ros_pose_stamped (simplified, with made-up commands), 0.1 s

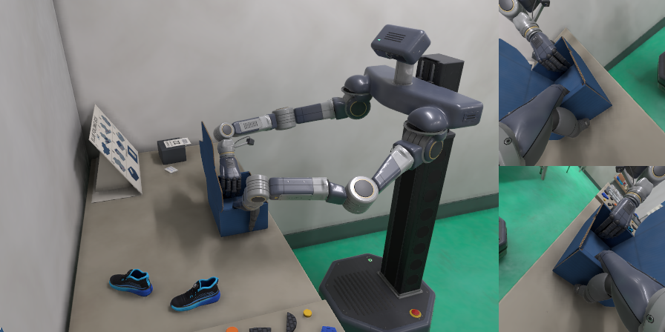R 635 -115 7, 5 -1 -100, 0 100 -1, 5, tips 15 37 124, 22 57 126, 4 57 126, -13 57 122, -27 55 109. L 639 114 8, 5 0 -100, 1 100 0, 5, tips 15 -36 124, 21 -56 126, 4 -56 125, -12 -57 121, -28 -55 110. Base. Camera 943 1203 816, -24 -86 -46, -96 28 -2
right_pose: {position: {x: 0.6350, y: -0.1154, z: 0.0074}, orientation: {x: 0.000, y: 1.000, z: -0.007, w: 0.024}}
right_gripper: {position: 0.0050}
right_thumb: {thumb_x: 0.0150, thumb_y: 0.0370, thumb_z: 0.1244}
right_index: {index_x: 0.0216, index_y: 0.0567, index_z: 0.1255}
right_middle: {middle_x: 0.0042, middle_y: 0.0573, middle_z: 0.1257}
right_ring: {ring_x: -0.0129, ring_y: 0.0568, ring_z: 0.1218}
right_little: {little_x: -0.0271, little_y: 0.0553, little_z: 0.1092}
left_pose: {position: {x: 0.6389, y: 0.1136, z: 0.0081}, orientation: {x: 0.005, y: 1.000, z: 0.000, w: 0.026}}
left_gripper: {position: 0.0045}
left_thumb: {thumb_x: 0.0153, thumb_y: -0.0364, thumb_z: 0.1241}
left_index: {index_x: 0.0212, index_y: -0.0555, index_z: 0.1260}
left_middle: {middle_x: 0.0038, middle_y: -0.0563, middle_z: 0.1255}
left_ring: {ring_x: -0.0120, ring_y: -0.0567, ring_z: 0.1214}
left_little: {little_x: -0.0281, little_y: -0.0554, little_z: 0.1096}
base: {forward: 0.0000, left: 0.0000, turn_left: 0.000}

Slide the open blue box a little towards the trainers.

right_pose: {position: {x: 0.6361, y: -0.1165, z: 0.0085}, orientation: {x: 0.002, y: 1.000, z: -0.001, w: 0.026}}
right_gripper: {position: 0.0000}
right_thumb: {thumb_x: 0.0150, thumb_y: 0.0410, thumb_z: 0.1234}
right_index: {index_x: 0.0216, index_y: 0.0547, index_z: 0.1245}
right_middle: {middle_x: 0.0043, middle_y: 0.0558, middle_z: 0.1252}
right_ring: {ring_x: -0.0130, ring_y: 0.0558, ring_z: 0.1218}
right_little: {little_x: -0.0271, little_y: 0.0543, little_z: 0.1092}
left_pose: {position: {x: 0.6389, y: 0.1152, z: 0.0061}, orientation: {x: 0.002, y: 1.000, z: 0.002, w: 0.026}}
left_gripper: {position: 0.0000}
left_thumb: {thumb_x: 0.0153, thumb_y: -0.0404, thumb_z: 0.1231}
left_index: {index_x: 0.0212, index_y: -0.0525, index_z: 0.1250}
left_middle: {middle_x: 0.0038, middle_y: -0.0553, middle_z: 0.1255}
left_ring: {ring_x: -0.0126, ring_y: -0.0556, ring_z: 0.1212}
left_little: {little_x: -0.0281, little_y: -0.0544, little_z: 0.1096}
